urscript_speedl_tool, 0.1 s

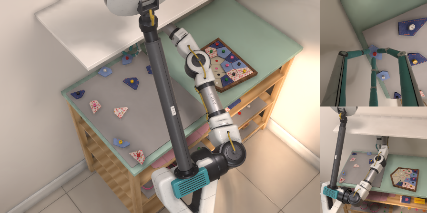R -144 1388 1314, -9 99 14, -19 12 -98, 24, tips 0 -18 199, 16 9 200, -16 9 200. Base. Camera 1445, 0 81 58, 100 0 0

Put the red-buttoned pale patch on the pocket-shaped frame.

speedl(in_tool([-0.011, 0.001, 0.004, 0.00, 0.00, 0.00]), a=5)
rq_move(220)
set_thumb([0.000, 0.000, 0.000])
set_index([0.000, 0.000, 0.000])
set_middle([0.000, 0.000, 0.000])
set_base([0.000, 0.000, 0.00])
